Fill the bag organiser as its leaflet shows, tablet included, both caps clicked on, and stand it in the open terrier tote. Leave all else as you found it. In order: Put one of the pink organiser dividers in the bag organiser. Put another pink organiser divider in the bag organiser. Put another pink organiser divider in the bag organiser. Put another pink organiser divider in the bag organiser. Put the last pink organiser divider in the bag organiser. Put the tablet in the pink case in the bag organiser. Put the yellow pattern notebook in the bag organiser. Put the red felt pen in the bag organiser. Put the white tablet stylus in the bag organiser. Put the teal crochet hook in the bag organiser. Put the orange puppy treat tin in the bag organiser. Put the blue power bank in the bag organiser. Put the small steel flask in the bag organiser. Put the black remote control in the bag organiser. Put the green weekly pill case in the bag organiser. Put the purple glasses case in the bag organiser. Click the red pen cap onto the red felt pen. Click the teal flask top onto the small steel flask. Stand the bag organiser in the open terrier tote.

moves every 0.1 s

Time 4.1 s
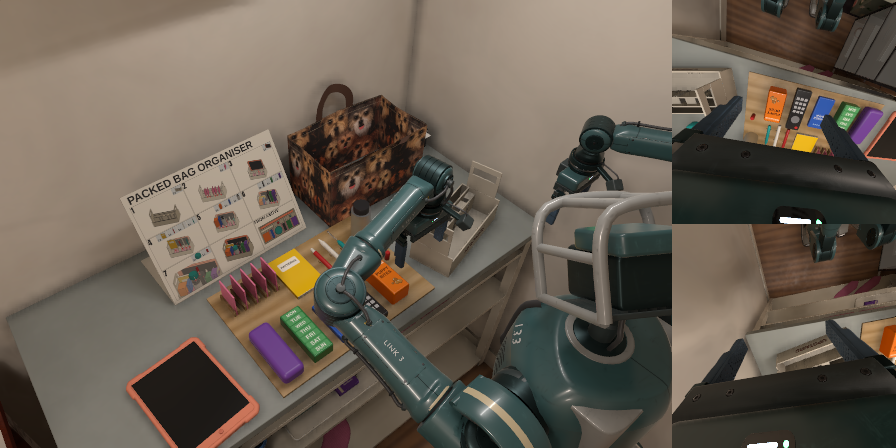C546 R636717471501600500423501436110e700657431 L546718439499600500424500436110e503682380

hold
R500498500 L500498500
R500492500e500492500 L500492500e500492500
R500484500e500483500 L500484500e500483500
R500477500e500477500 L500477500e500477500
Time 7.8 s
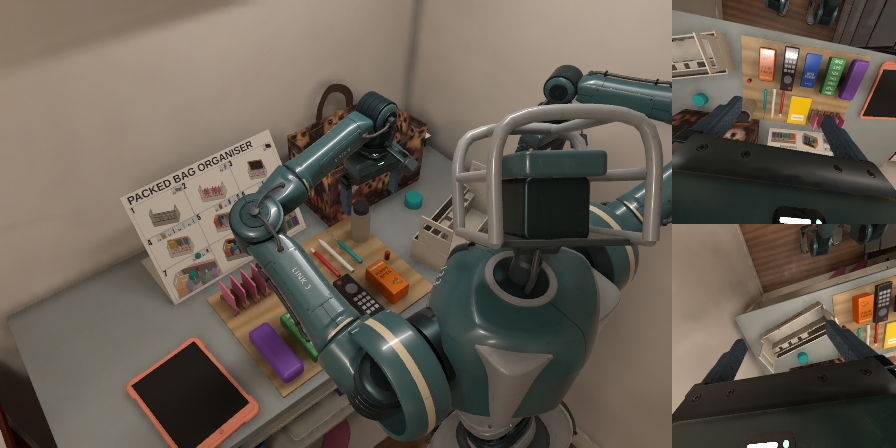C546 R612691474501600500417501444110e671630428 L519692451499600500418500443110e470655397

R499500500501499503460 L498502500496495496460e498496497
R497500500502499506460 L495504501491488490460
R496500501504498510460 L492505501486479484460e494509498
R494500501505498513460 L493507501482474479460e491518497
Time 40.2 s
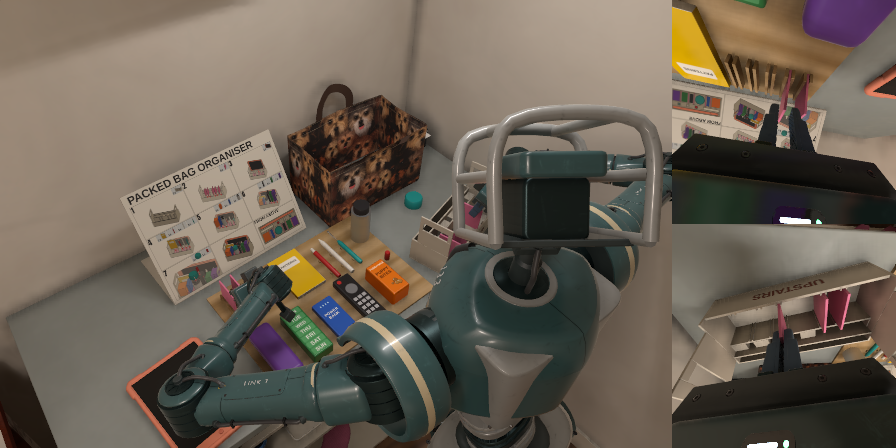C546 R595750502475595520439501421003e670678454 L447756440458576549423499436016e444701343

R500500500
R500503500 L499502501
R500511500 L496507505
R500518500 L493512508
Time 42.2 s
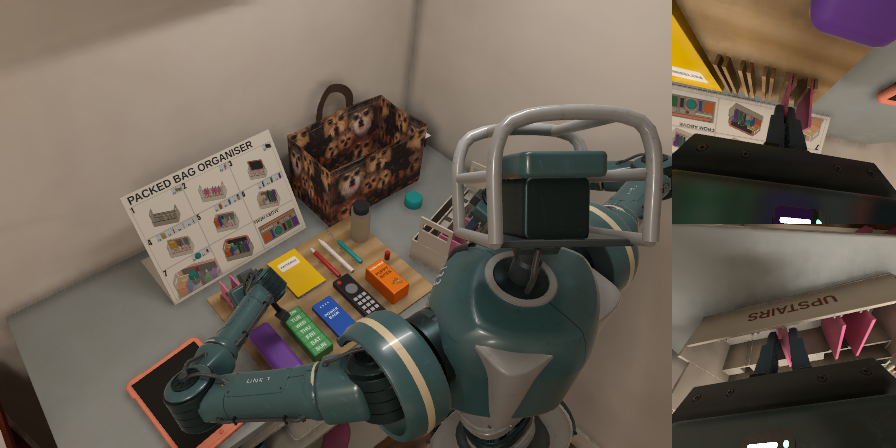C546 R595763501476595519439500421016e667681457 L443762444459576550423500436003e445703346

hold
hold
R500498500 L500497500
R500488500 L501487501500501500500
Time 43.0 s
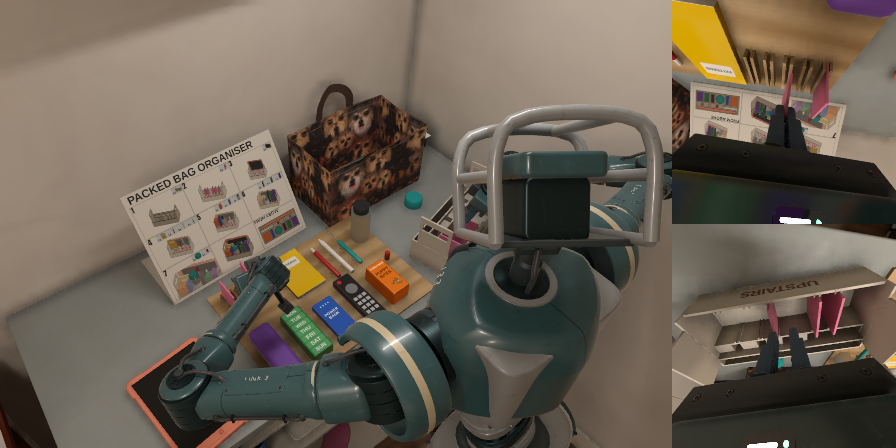C546 R589752500473595516448500415016e668679457 L451752447467576556414500450003e444700346

R455468485500476500500 L548481522500530500500e498489511
R450466483500472500500 L553481523500532500500e498488515
R448465482500471500500 L555481522500533500500e500490519
R448466482500471500500 L555482521500533500500e501490522
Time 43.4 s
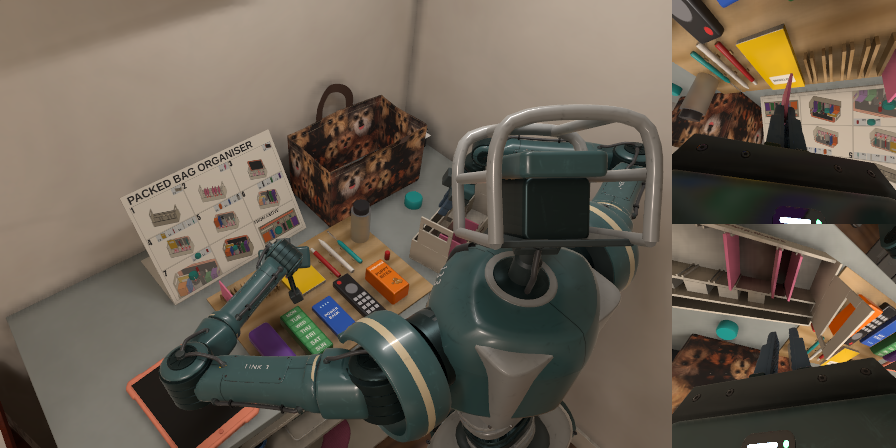C546 R568737492469595504485500401016e658680466 L473744456495576564400499494003e444696352

R447466482500471500500 L554481521500533500500e503488527
R447469481500470500500 L554481521500533500500e505488530
R446470481500470500500 L554481520500533499500
R448472481500471500500 L554481519500533500500
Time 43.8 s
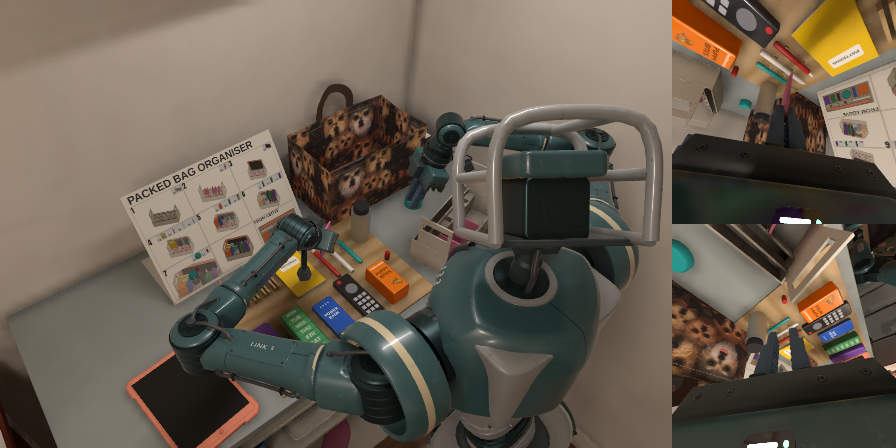C546 R546724485470595491528500404016e639678476 L496736465526576559408500540003e446691364

R451474482500473500500e446489515 L554481518500533500500
R462479486500478500500 L553480517500533500500
R474485491500485500500 L550481516500531500500
R487493495500493501500 L541485513500525500500
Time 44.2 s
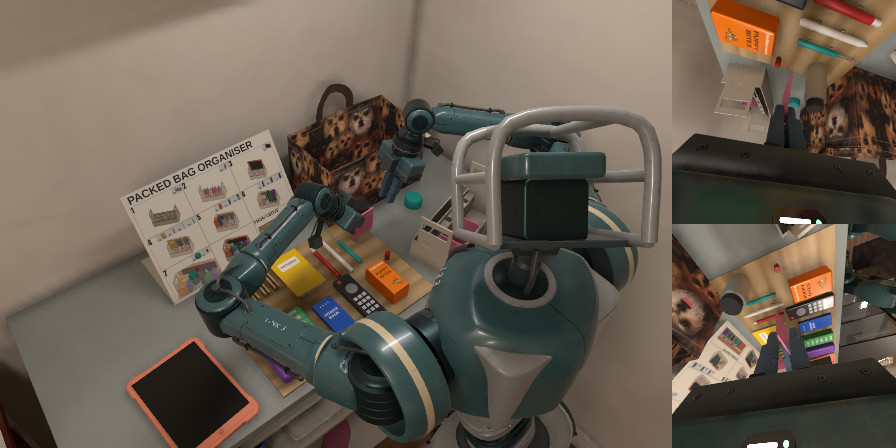C546 R532716480474595482554499416016e620674480 L517728472549577542435500576003e454689381

L529490509500518500500
L514494505501509500500
R500500501500500500500 L504498502501503500500
L500500500
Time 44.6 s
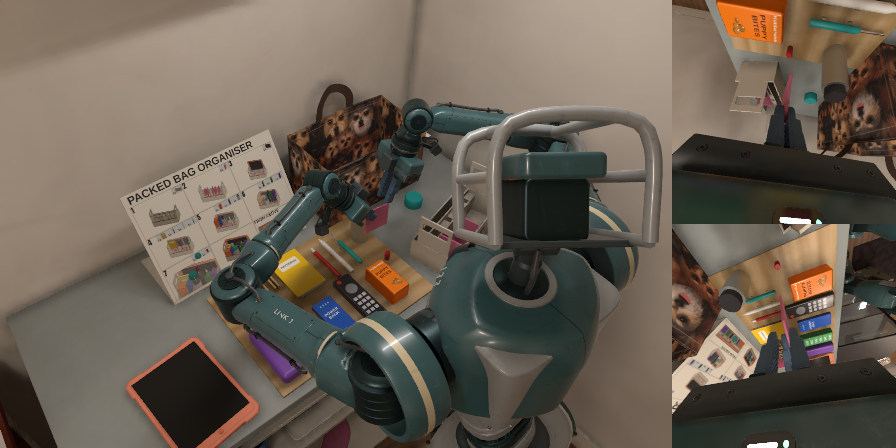C546 R531716480474595482555500416016e619674480 L523726474554576536445499584003e459689388

R500500500
R500503499
R499512497501500499500
R498520496501501499500
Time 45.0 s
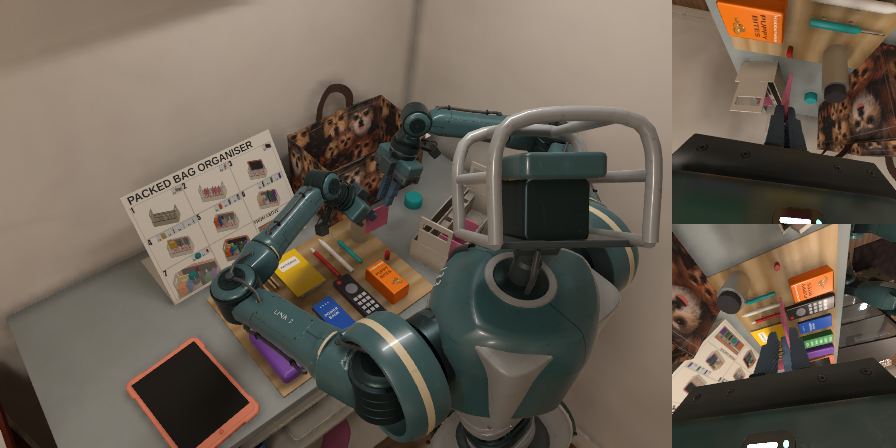C546 R531719479475595483555500416016e619675480 L523726474554576536445499584003e459689388

R496523495
R496520496
R497512497
hold
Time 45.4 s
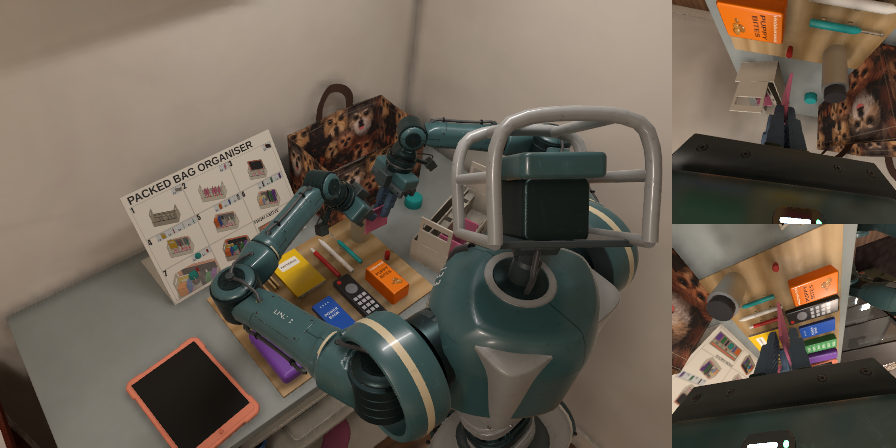C546 R529726477474595483554500416016e618679480 L523726474553576536445499584003e459689388

hold
R500500500500500500484
hold
hold
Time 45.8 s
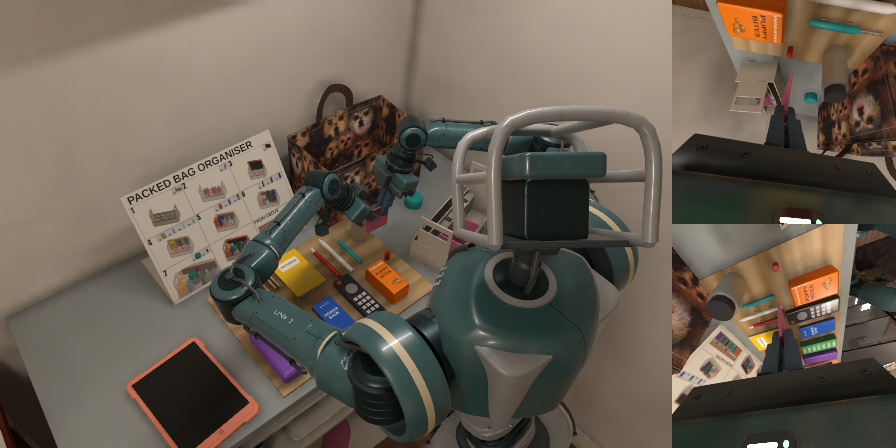C546 R529726478474595483554500416004e618679480 L523726474554576536445499584003e459689388

hold
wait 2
L500500500500500500513
hold
hold
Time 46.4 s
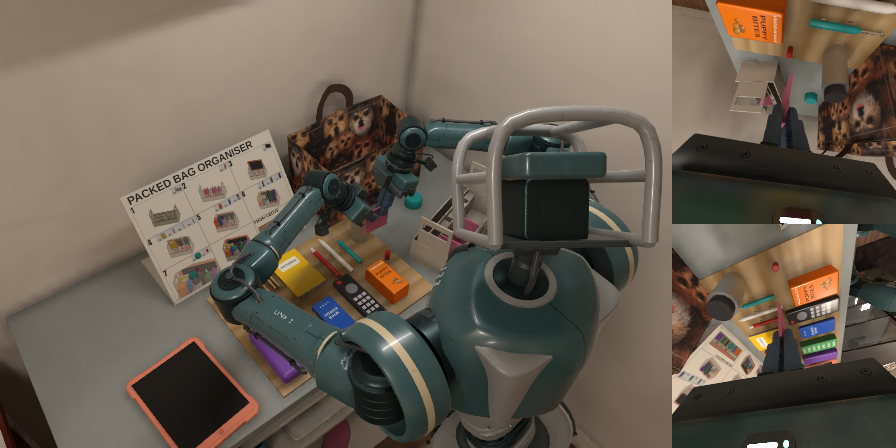C546 R529726477474595483554500416003e618679480 L523726474554576536445499584012e459689388

hold
hold
hold
L498498499e498496498
L492490495e494493494
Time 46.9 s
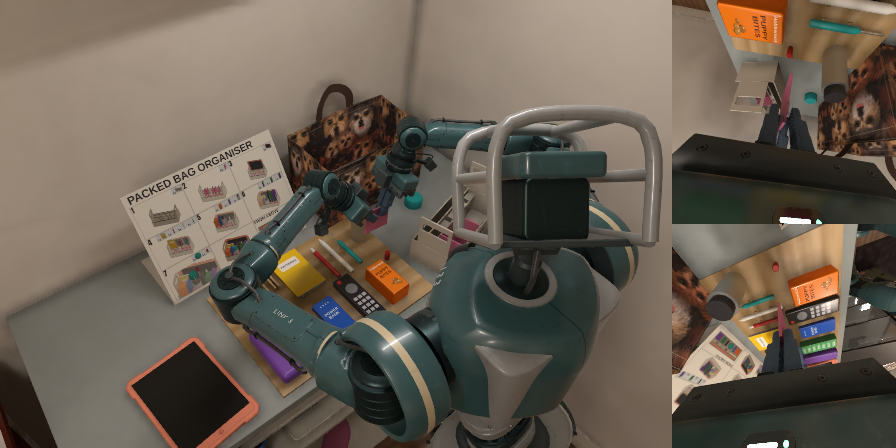C546 R529726478474595483554500416003e618679480 L522726474554576536445499584016e459689388

L485484491500498500500e489491488
L478486487500494500500e484493480
R503499502501501500500 L472494485500488500500e481494474
R514495506501507500500 L464506482499480500500e478496465
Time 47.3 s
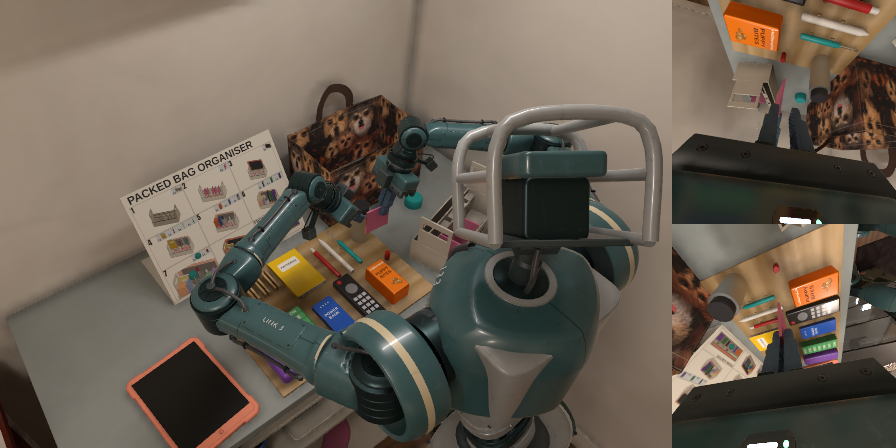C546 R530726478474595484553500415003e618678480 L512721468549576542435499576016e453686380

R528490512500514500500 L457517480499473500500
R544488520500522500500 L451522477500468500500
R555491525500528500500 L448524476500466500500
R561500528500531500500 L447524475500465499500
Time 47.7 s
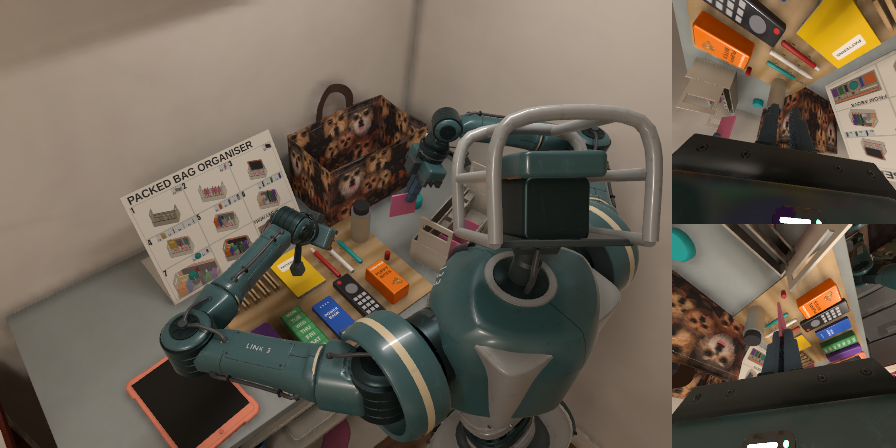C546 R550722486470595495521501402003e636677477 L491730458525576560408499539016e444687361

R562511527499531500500e556498476 L447524474500465499500
R561519527499531500500 L447524473500466500500
R560523526500530500500 L446524473500466500500
R560526526500530500500 L446524473500465500500
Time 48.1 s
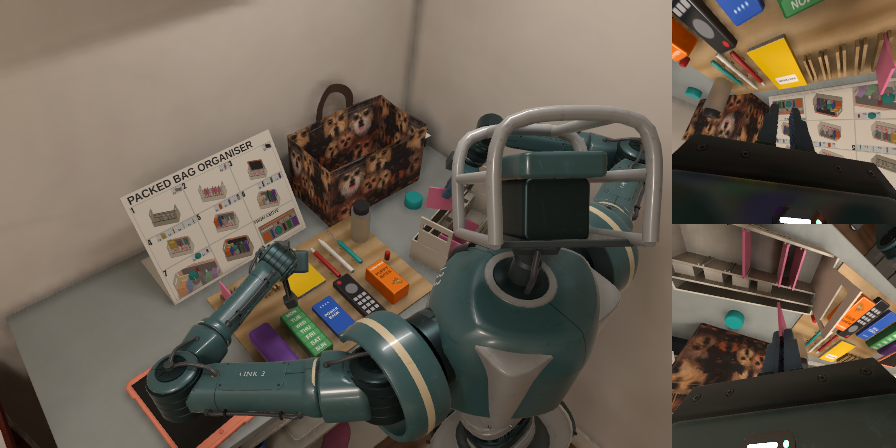C546 R575730497470595507477500403003e658677466 L469740447494576565400500491016e442691345

R558525525500529500500 L446524472500465500500e501507477
R550522522500524500500 L447523472500465500500
R539517517501519499500 L451522473500468500500
R528515512500514499500 L461518477500474500500
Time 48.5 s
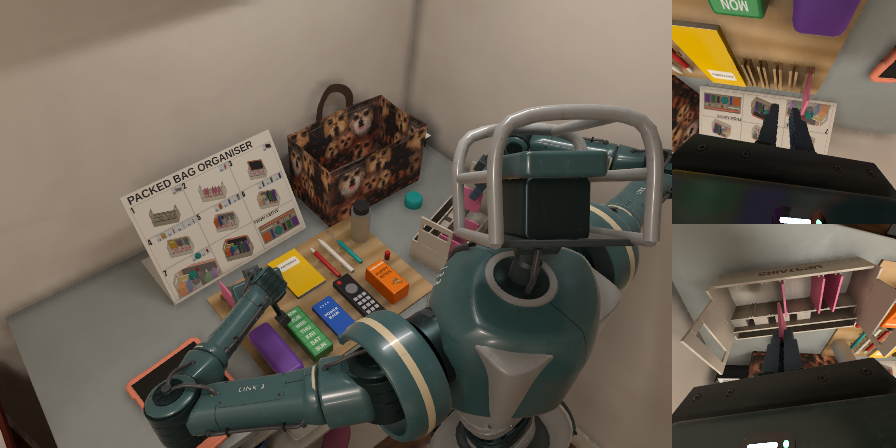C546 R595739505474595517446501416003e669677455 L448750436465576555416500446016e442694336

R520514509500510500500 L472512484500482500500
R514518506500507500500 L486506492500491500500
R509520504500504500500 L496503497499497500500
R504513502500502500500 L500500500
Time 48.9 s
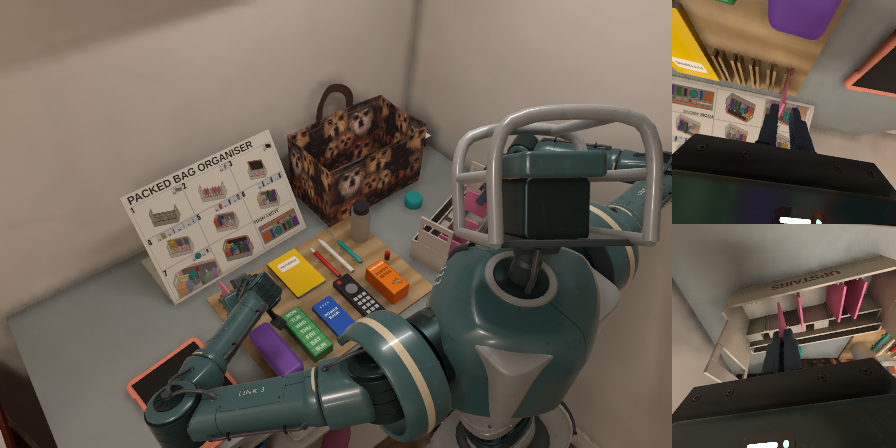C546 R600746508476595519439500421003e671677453 L443752432459576550423500436016e443696335

R501504500
hold
hold
R499504500 L496507505
R498508499 L493514509500500501500
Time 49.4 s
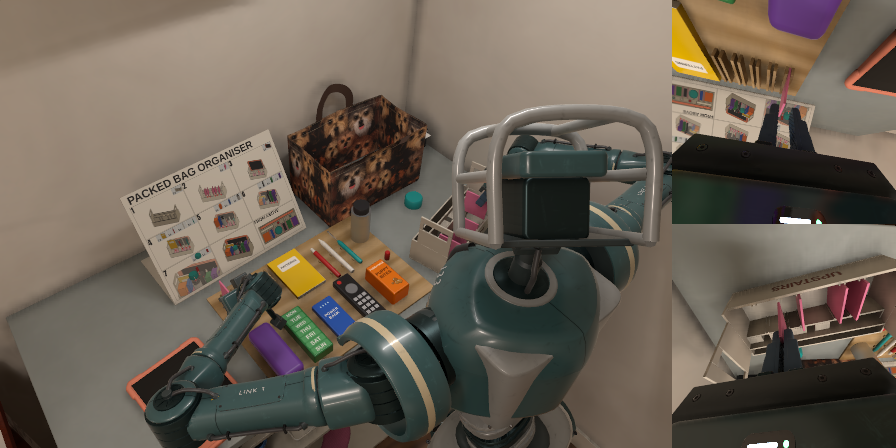C546 R600747508476595519439500421003e671677454 L442753433459576550423500437016e443696336

R498510499 L495512507
R499508500
R500505500
hold
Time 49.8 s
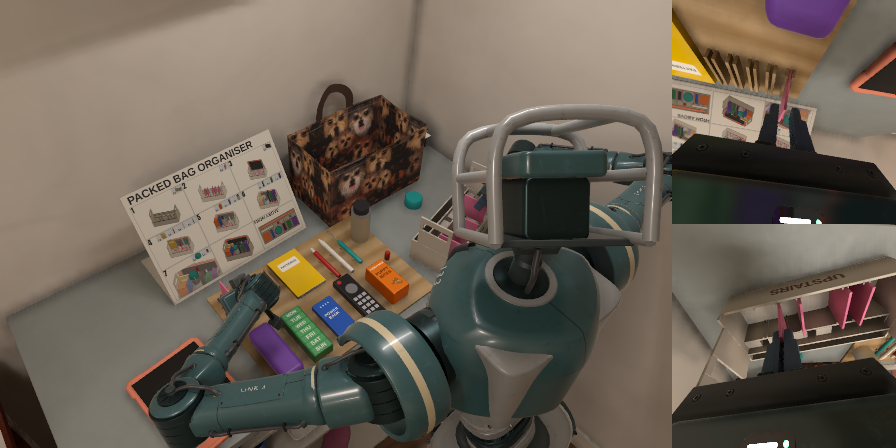C546 R600750507476595519439500421003e670678454 L441756435458576550423499437016e443698337

hold
hold
R500508500 L496506504
R500517499500500501500 L492512508
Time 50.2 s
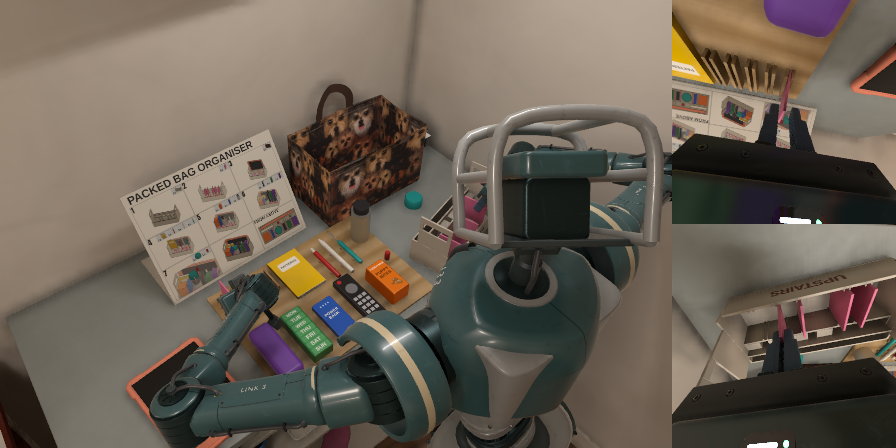C546 R600752507476595519439500421003e670678455 L440757436458576550423499436016e443698338

R500523499 L491516510
R500523500 L493514509500500499500e501503510
R500521500 L496508505
R500518500 L498502502
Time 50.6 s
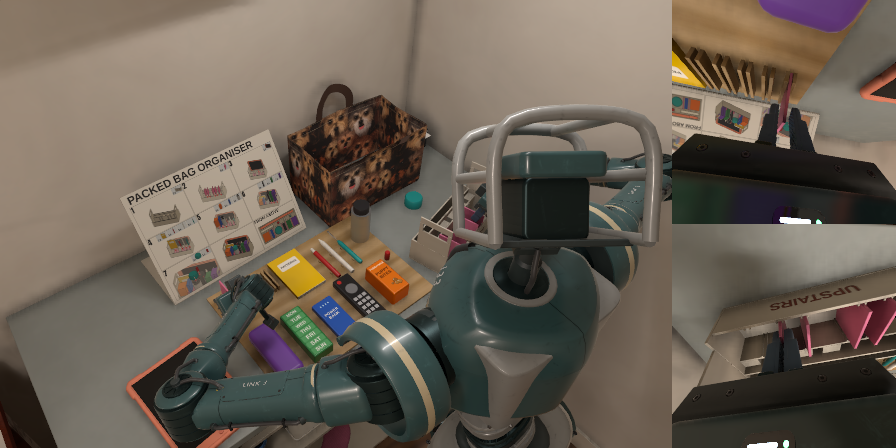C546 R600761507475595519439500421003e669680456 L437762439459576550423500436016e444699341

R500510500
hold
hold
hold
R501502500500500501513 L500500500500500500484
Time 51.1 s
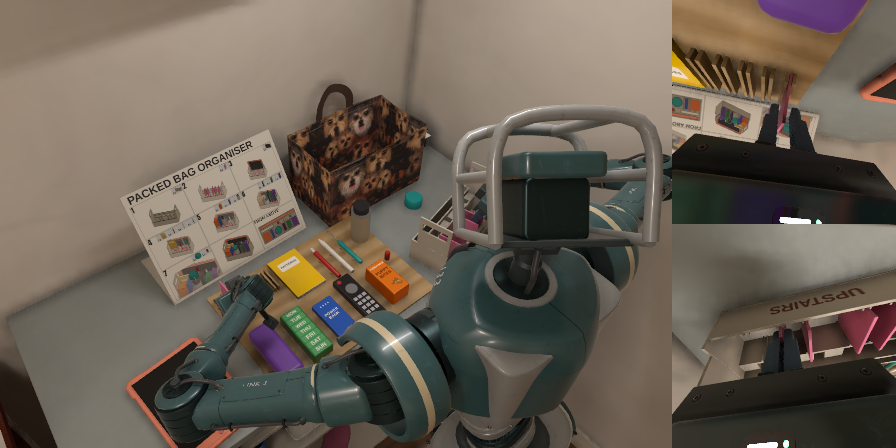C546 R600763507475595519439500421003e668680457 L437762439459576550423500436016e444699341

hold
R500501500
hold
hold
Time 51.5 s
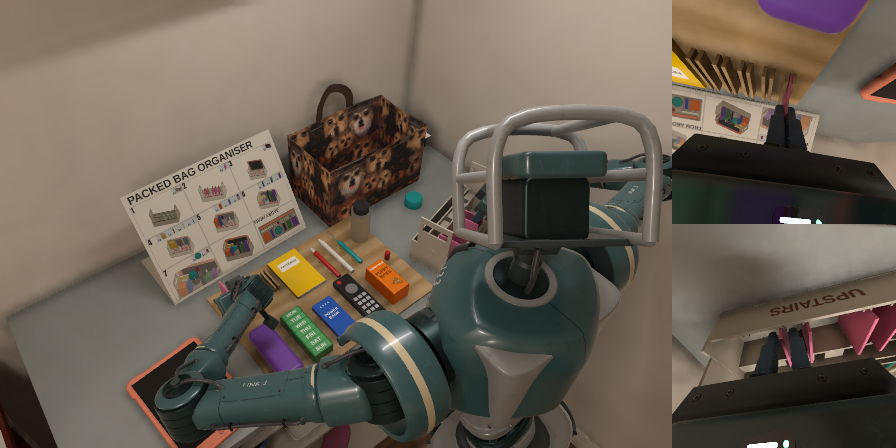C546 R600763507475595519439500421016e668681457 L437762439459576550423500437003e444699341

hold
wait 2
R500494500 L501494500
R500483500 L502483501500501500500
R495475498500497500500 L508476505500505500500
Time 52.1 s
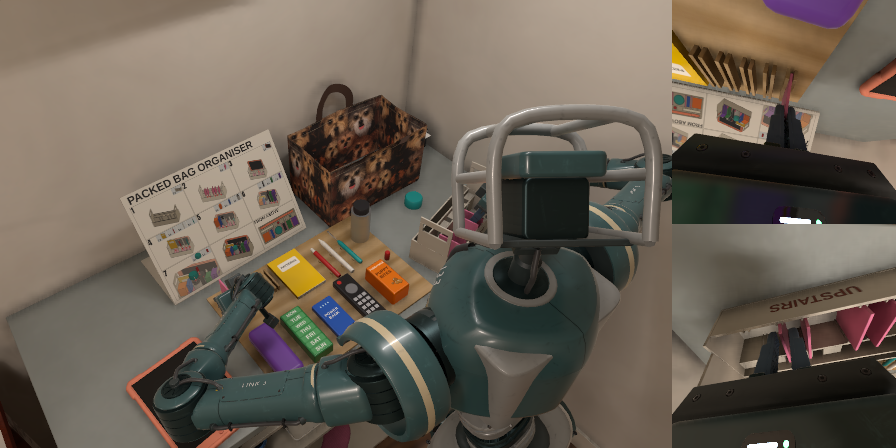C546 R600760507475595519439500421016e669680456 L438759439459576550422500437003e443698341

R486474494500493501500 L519477510500510500500
R472475489500486502500 L533480516500518500500
R458474484500478504500 L546481522500526500500
R448471480500473505500e482499517 L554481525500531500500e498489515
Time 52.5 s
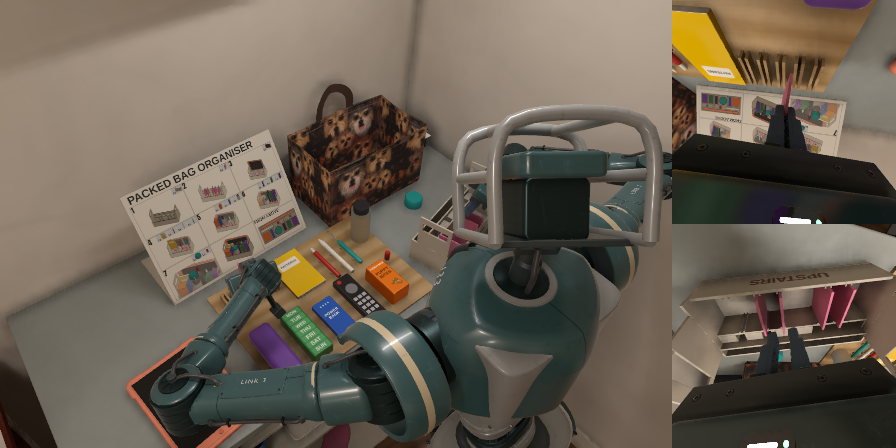C546 R589749503468594514455498411016e667679457 L450750445472577558410500457003e443696343

R445470478500471505500 L559481527500533500500
R444469478500471505500 L559481526500533500500
R444469477500471505500 L560481525500534500500
R444468477500471505500 L559481524500534500500
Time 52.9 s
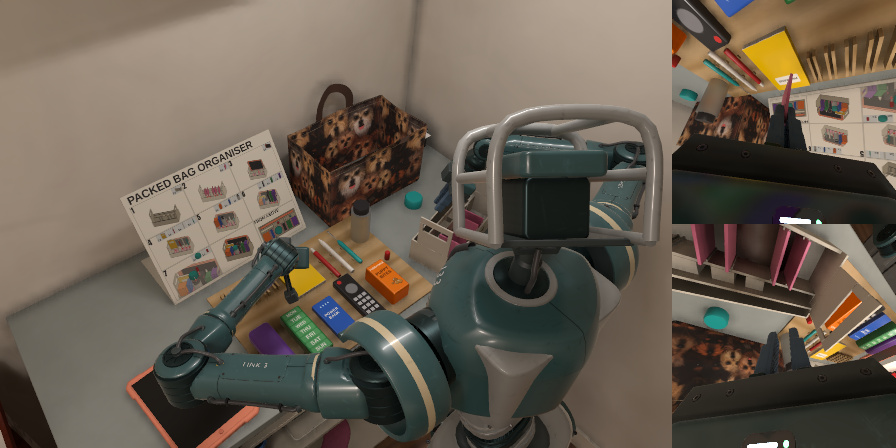C546 R566736494459591499496497400016e657679467 L475742456502577564400499504003e443692353

R444468476500470505500 L560480524500533500500
R446469477500470506500e456496523 L559480524500533500500e510488540
R447470477500471506500e453494520 L559480523500534500500
R455474480500476505500 L558481522500533499500
